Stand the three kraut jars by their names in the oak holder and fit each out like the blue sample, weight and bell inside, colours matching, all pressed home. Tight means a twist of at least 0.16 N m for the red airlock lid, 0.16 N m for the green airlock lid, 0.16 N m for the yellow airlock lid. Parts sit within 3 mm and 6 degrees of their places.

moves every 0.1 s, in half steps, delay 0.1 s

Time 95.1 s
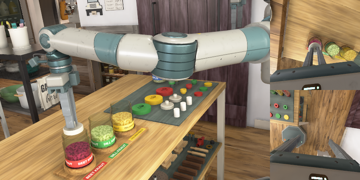C520 R644567655500600500553500585128e718539667 L444594443500600500512500599016e521538407

hold
hold
hold
L502504500
L502512500
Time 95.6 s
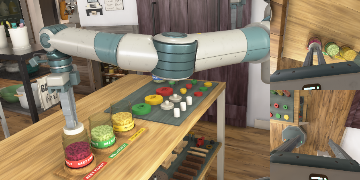C520 R644567655500600500553500585128e718539667 L445594443500600500512500599016e521538407

L502530498
L502548498
L502560498
L502562500
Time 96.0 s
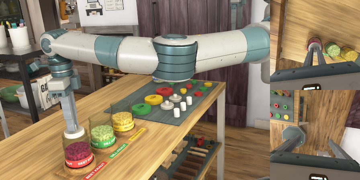C520 R644567655500600500553500585128e718539667 L445600443500600500512500599016e521540407

L502550500
L502536500
L502520500
L502510498
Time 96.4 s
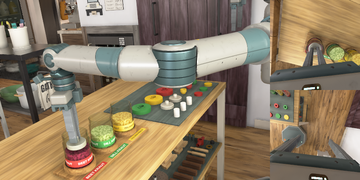C520 R644567655500600500553500585128e718539667 L444608443500600500512500599016e521543406

hold
L502500498500500500512
hold
L502498500
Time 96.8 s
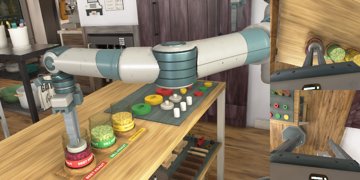C520 R644567655500600500553500585128e718539667 L445609443500600500512500599028e521543406

hold
hold
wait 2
L502468498
L502434500e499474506
